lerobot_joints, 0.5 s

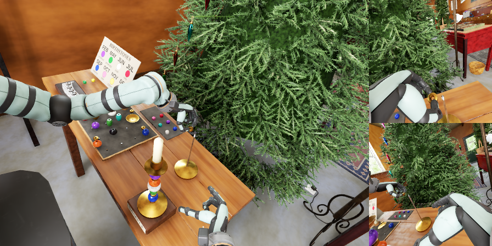R joints 4 40 -9 111 98 -49 43, 432 -175 184, 0 93 -37, 100 0 0, 61, tips 13 -11 103, 13 89 104, 5 36 63. L joints 44 13 -25 90 46 -87 86, 574 18 200, 9 -50 -86, -99 -16 0, 7, tips 15 -24 91, 15 -51 92, 5 -37 56. Torso joints 360. Base. Camera 172 -323 662, 56 52 -64, 76 -63 15
{"right_j1.pos": 4.2, "right_j2.pos": 39.5, "right_j3.pos": -8.8, "right_j4.pos": 111.0, "right_j5.pos": 97.7, "right_j6.pos": -48.6, "right_j7.pos": 43.4, "right_grip.pos": 75, "right_thumb_x.pos": 12.8, "right_thumb_y.pos": -10.6, "right_thumb_z.pos": 103.2, "right_index_x.pos": 13.0, "right_index_y.pos": 88.8, "right_index_z.pos": 103.9, "right_middle_x.pos": 4.8, "right_middle_y.pos": 36.2, "right_middle_z.pos": 63.1, "left_j1.pos": 43.8, "left_j2.pos": 13.3, "left_j3.pos": -24.6, "left_j4.pos": 89.7, "left_j5.pos": 46.3, "left_j6.pos": -87.2, "left_j7.pos": 86.0, "left_grip.pos": 9, "left_thumb_x.pos": 14.7, "left_thumb_y.pos": -24.5, "left_thumb_z.pos": 90.6, "left_index_x.pos": 14.9, "left_index_y.pos": -50.9, "left_index_z.pos": 91.8, "left_middle_x.pos": 5.2, "left_middle_y.pos": -36.9, "left_middle_z.pos": 56.4, "t1.pos": 360.5, "forward.pos": 0.0, "left.pos": 0.0, "turn_left.pos": 0.0}

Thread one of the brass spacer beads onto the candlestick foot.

{"right_j1.pos": 4.2, "right_j2.pos": 39.5, "right_j3.pos": -8.8, "right_j4.pos": 111.0, "right_j5.pos": 97.7, "right_j6.pos": -48.5, "right_j7.pos": 43.4, "right_grip.pos": 75, "right_thumb_x.pos": 12.6, "right_thumb_y.pos": -10.3, "right_thumb_z.pos": 103.3, "right_index_x.pos": 13.6, "right_index_y.pos": 89.0, "right_index_z.pos": 104.2, "right_middle_x.pos": 4.8, "right_middle_y.pos": 36.2, "right_middle_z.pos": 62.9, "left_j1.pos": 43.6, "left_j2.pos": 13.4, "left_j3.pos": -24.5, "left_j4.pos": 89.9, "left_j5.pos": 46.4, "left_j6.pos": -87.1, "left_j7.pos": 85.8, "left_grip.pos": 6, "left_thumb_x.pos": 14.5, "left_thumb_y.pos": -25.5, "left_thumb_z.pos": 90.0, "left_index_x.pos": 15.7, "left_index_y.pos": -48.2, "left_index_z.pos": 90.7, "left_middle_x.pos": 5.2, "left_middle_y.pos": -37.0, "left_middle_z.pos": 56.6, "t1.pos": 360.5, "forward.pos": 0.1, "left.pos": -0.1, "turn_left.pos": 0.0}
